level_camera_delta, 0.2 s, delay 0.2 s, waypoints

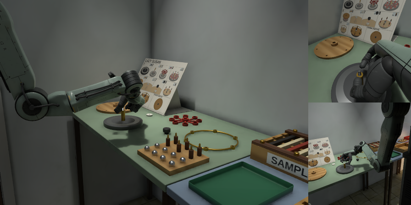R -140 316 1158, -50 78 38, 57 -3 82, 17, tips 22 30 129, 23 79 130, 8 53 80, -14 50 71. Base. Camera 380, 0 23 97, 100 -1 0

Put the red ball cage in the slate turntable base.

R500493500500499500503t500499499i499506501m500499507r501498508 B499500500
